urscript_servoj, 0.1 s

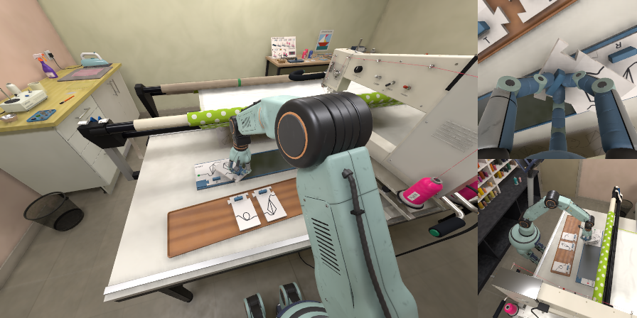R joints -7 28 87 0 54 -30, 531 68 74, 1 2 -100, 81 59 3, 10, tips 0 -13 143, 10 9 143, -10 8 144. Torso joints 229. Base. Head -14 44. Camera 55 190 630, 70 -17 -70, -24 -97 0
servoj([-0.1156, 0.4958, 1.5199, 0.0023, 0.9400, -0.5173])
rq_move(237)
set_thumb([0.000, -0.013, 0.143])
set_index([0.010, 0.009, 0.143])
set_middle([-0.010, 0.008, 0.144])
set_torso([0.229])
set_base([0.000, 0.000, 0.0000])
set_head([-0.2440, 0.7694])

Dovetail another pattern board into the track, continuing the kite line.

servoj([-0.0541, 0.5273, 1.4789, -0.0068, 0.9392, -0.2063])
rq_move(226)
set_thumb([0.000, 0.009, 0.129])
set_index([-0.016, -0.010, 0.120])
set_middle([0.017, -0.011, 0.121])
